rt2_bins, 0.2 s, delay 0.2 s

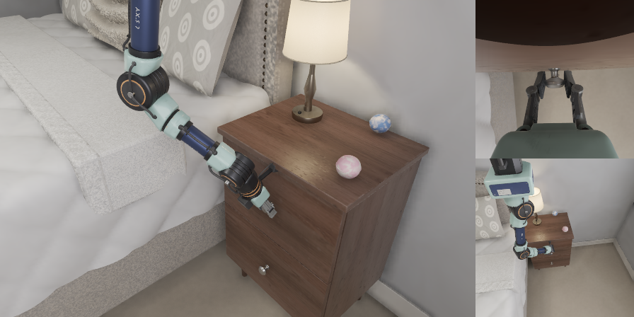R 198 -132 568, 50 0 -86, 0 -100 -1, 33. Base. Camera -398 -702 1309, 53 63 -56, 76 -65 0

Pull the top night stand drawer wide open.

0 96 128 128 128 128 128 255 128 128 128
